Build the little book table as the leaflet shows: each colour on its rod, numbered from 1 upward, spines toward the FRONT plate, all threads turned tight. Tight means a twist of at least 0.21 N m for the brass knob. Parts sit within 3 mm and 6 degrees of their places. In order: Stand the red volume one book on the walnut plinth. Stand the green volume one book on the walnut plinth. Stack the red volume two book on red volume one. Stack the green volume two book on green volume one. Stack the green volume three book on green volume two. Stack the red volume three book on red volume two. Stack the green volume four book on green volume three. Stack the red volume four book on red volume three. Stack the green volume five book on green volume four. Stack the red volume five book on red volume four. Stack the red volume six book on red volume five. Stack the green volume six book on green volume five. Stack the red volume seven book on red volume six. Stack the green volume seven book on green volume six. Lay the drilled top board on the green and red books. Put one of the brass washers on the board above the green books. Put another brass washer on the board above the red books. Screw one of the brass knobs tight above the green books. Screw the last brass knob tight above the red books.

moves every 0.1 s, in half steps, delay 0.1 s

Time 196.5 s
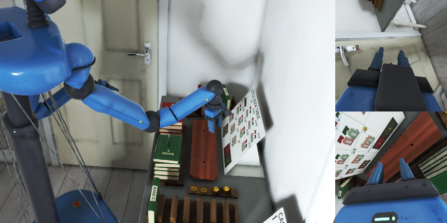C535 R566760584504600502435504424045e488722557 L429765675566558547453581466043e331751597

R536526496495494512500
R523516497496496504500
R509506500498498501500
hold
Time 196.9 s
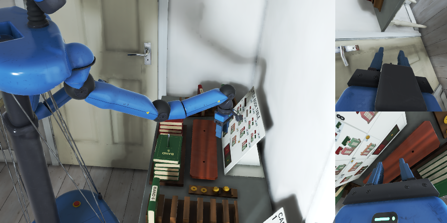C535 R570763584499600500437499422045e495712558 L429765675566558547453581466043e331751597

hold
hold
hold
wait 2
R499500503
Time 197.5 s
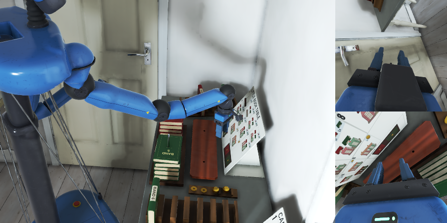C535 R570763584500600500437500422045e494713558 L429765675566558547453581466043e331751597

hold
R500500500
hold
B500501498
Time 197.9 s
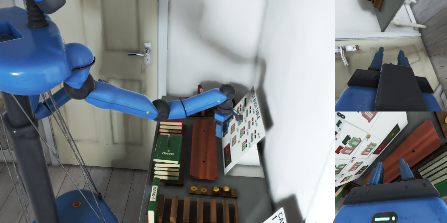C535 R570763584500600500437500422045e494713558 L429765675566558547453581466043e331751597

B500505491
B501511482
B501517472
B501523464
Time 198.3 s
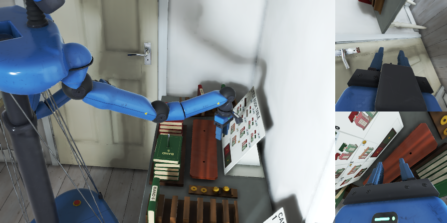C535 R568763577500600500433500426045e492713555 L433765675569558544451581469043e330751603

B502528455
B503533447
B503537440
B503540435
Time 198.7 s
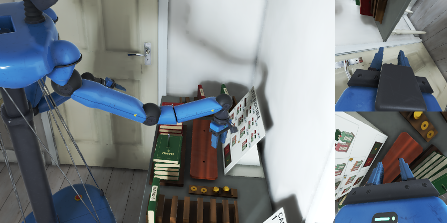C535 R560763558500600500422500438045e482713549 L442765677575558532447581477043e330751622

B504542430
B505545425
B505547422
B505548422
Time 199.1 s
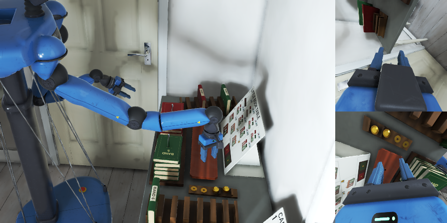C535 R545763533500600500410500457045e466713542 L457765675580558514443581490043e335751648

B505548422
B505548422
B504546424
B504544428
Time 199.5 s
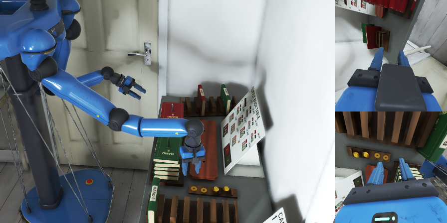C535 R520763510500600500402500483045e448713540 L473765671581558492442581505043e346751674

B504541432
B503538437
B503534444
B502530452
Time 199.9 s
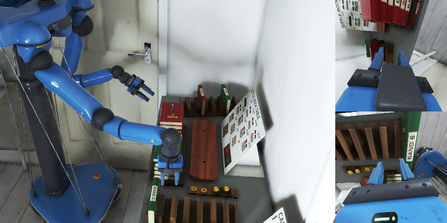C535 R502763499500600500400500499045e434713540 L482765665579558479444581515043e360751692

B502525459
B501520467
B501514477
B500508487
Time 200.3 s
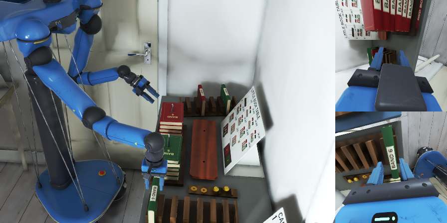C535 R490763494500600500400500510045e427713542 L488765661576558471446581521043e369751700

hold
hold
R504514503500498500500
R510532506
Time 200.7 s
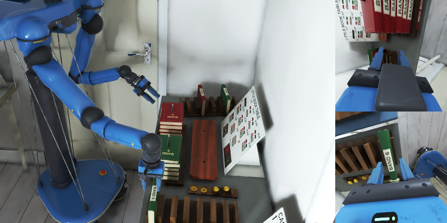C535 R489764493500600500401500510045e426713542 L488765660576558470446581521043e369751701

R509548509500498500500
R508554507500498500500
R504548503
R500532500499498498500
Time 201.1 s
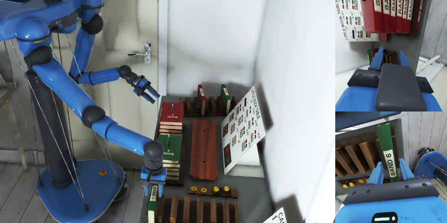C535 R491776495500600500400500509045e427711543 L488765661576558470446581521043e369751701

R499516498
R500506500
hold
hold
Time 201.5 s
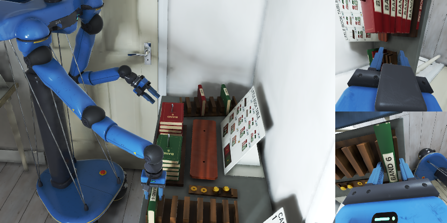C535 R491778495500600500400500508045e427712543 L488765661576558470446581521043e369751701

R500500500500500500460
R500500500500500500460
R500498500500500500460
hold
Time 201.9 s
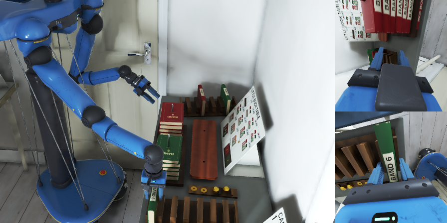C535 R491778495500600500400500508045e427712543 L488765661576558470446581521043e369751701

hold
R500500500500500500469
hold
hold
hold
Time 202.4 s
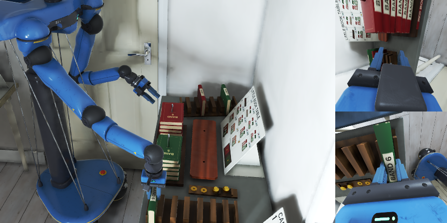C535 R491778495500600500400500508028e427712543 L488765661576558470446581521043e369751701

hold
R500494500
R500488500
R500470500
R498446501
R496424500499500494500
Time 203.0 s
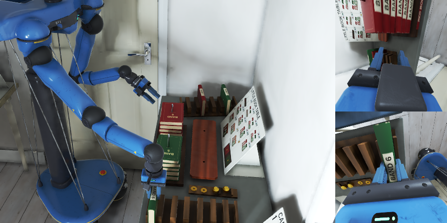C535 R491774495500600500400500508028e427713543 L488765660576558470446581521043e369751701

R491410500499500485500
R487406502498500479500
R485410505499500471500
R488422517498500465500
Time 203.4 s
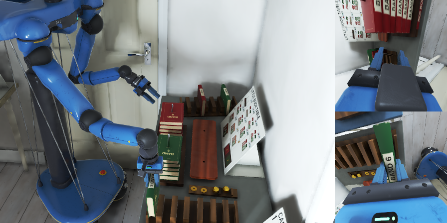C535 R489754495513599499401513508028e420721544 L488765661576558470446581521043e369751701

R495436534497500463500
R503452550497500463500
R510462560497500463500
R512468565497500463500
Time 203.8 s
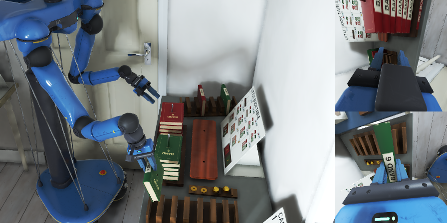C535 R489741505543590496410544507028e412733550 L488765661576558470446581521043e369751701

R511472566498500461500
R511476566498500461500
R511478566497500463500
R511482566497498463500
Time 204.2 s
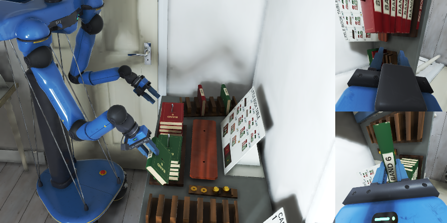C535 R491736520567574494427568506028e403744561 L488765661576558470446581521043e369751701

R508488565498498461500
R509492567498498461500
R509496567497500463500
R506500566497500463500
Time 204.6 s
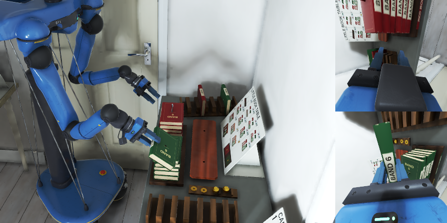C535 R494734533584554494446584504028e390752573 L488765661576558470446581521043e369751701

R506502566496500462500
R506506566496500462500
R504510567498498461500
R504514565496498462500
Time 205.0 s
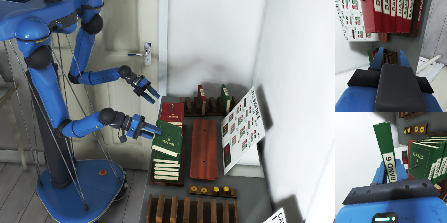C535 R495736548596528493472596502028e374757585 L488765661576558470446581521043e369751701

R504518561497500463500
R503516550498500470500
R500512536498500479500
R499506521498500487500
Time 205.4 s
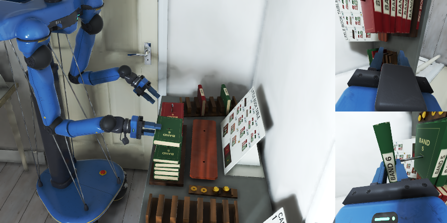C535 R496740560600504493496600500028e364758590 L488765661576558470446581521043e369751701

hold
hold
hold
R502498499501500497500
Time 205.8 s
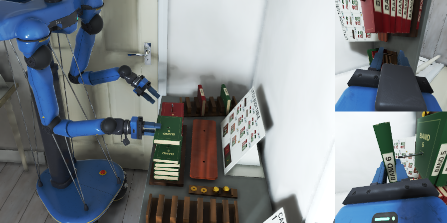C535 R496741562600501492499600500028e363758590 L488765661576558470446581521043e369751701

R504500498
R502504499
R500508500
R498510501
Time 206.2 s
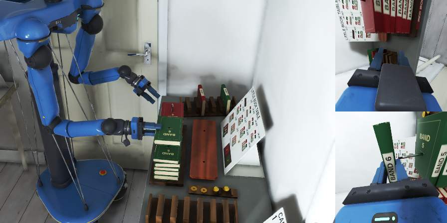C535 R497742561600500492500600500028e364758590 L488765661576558470446581521043e369751701

R498510501
R500512500
R500514500
R498508501501500497500
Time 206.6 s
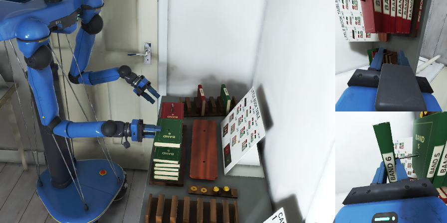C535 R497745561600500493500600500028e363758590 L488765661576558470446581521043e369751701

R498500501
hold
R501496502499500498500
hold
hold
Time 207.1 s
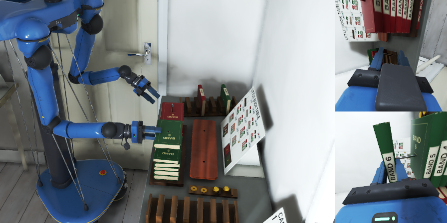C535 R497746561600500493500600500028e363758590 L488765661576558470446581521043e369751701

hold
R499494503
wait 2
R498496501
hold
R498510501
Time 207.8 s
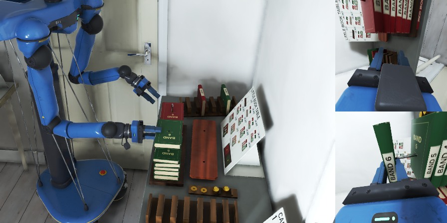C535 R496746561600500493500600500028e363758590 L488765661576558470446581521043e369751701

R500534500
R500546500
R500542500
R499530503500500500510
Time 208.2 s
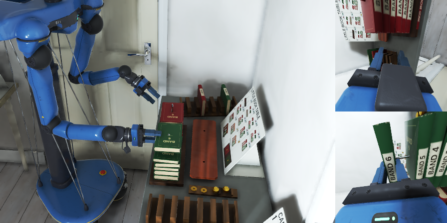C535 R497754561600499493501600500028e362758591 L488765661576558470446581521043e369751701

R498512501500500500506
hold
hold
hold
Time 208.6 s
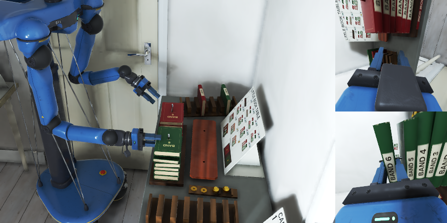C535 R496757561600500493500600501034e362758591 L488765661576558470446581521043e369751701

hold
hold
R496498502
R490500503 L506500504501498502496
R479502504 L516500510501496506500
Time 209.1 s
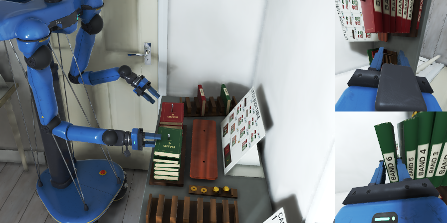C535 R496757562600500493500600500034e361758591 L488765661575559471445581521043e370751701

R470502502 L534502519501494515500
R465502502 L557506530503490523500
R470500502 L572508538505488529500
R479496502 L579508541505486533500
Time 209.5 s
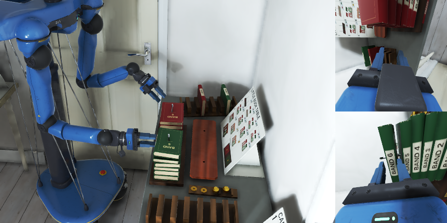C535 R489757562600499493501600500034e355758593 L500766667567571477432571519039e388757693

R476488496501500502509 L580508543505486533500
R465474488500502504500 L580506543505486533500
R458464479500504509500 L577506542505484533500
R459454467503508514500 L577504542507484532500
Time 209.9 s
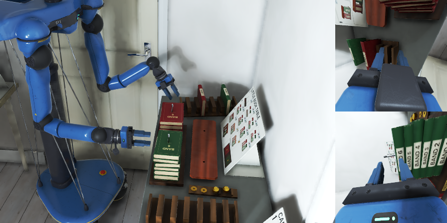C535 R482752560600503491497600501043e350757596 L518768676549586486414550512039e419756689

R462454459503514519500 L577504542507486532500
R466458459504518522500 L579504541505486533500
R472464462506518526500 L579504541505486533500
R476470465505520529500 L576504540505486533500
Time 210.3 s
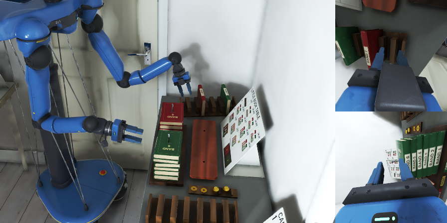C535 R473742550595523478477597506043e350757597 L538770687523597495403523503039e448746690

R476476470504518527500 L572504538506486530500
R479480477504516522500 L567502536504486527500
R484482481503514519500 L557502530504488522500
R488488486503510514500 L540502522504492516500
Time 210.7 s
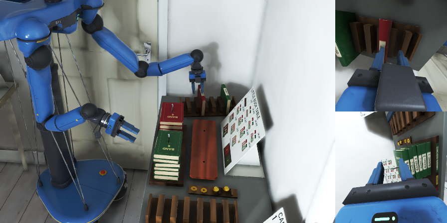C535 R469738545587538469464593512043e357758594 L551770693504600499400504494039e470729692

R491494491502506508500 L524500513503496510500
R496496496500504504500 L510500506
hold
L500500500
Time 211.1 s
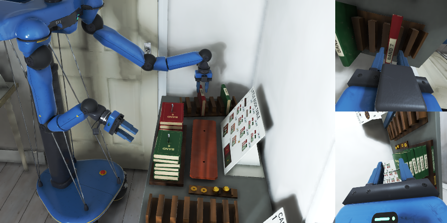C535 R468737544584542467461591514043e359758592 L554771695500600500400500493039e475723693

hold
hold
hold
R500502500
hold
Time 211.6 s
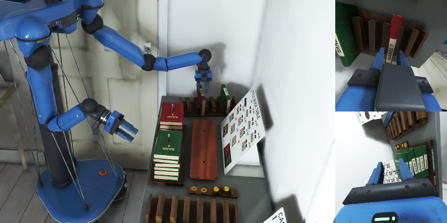C535 R468738544584542467460591514043e359758592 L554771695500600500400500493039e475723693

R500500500
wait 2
R500496500 L500496500
R500484500e500486500 L500484500e500484500
R500470500e498468501 L500470500e500468500
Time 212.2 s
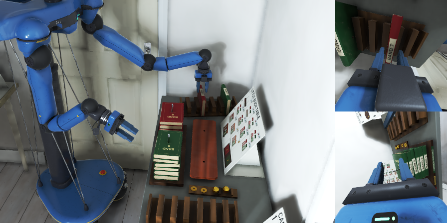C535 R468736544584542467460591514043e359757592 L554769695500600500400500493039e475722693

R500464500e498460501 L500462500e500462500
R498470501e498468501 L497470499e500470500
R498484501e498484501 L498484501e500484500
L500496500
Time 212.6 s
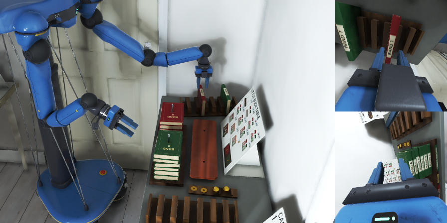C535 R468730544584542467460591514043e359750592 L554763695500600500400500493039e475715693

hold
hold
hold
L499514503
